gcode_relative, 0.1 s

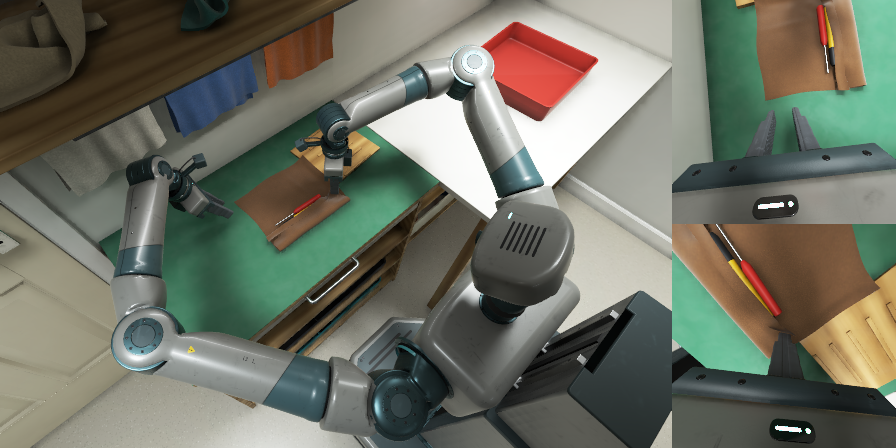R 574 -75 23, 0 0 -100, 71 -70 0, 0. L 707 212 61, 1 -42 -91, -100 0 -1, 32. Base. Camera 84 365 903, 39 -35 -85, -67 -74 0

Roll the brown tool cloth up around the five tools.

T1 G91 G1 X2.6 Y2.5 Z0.9
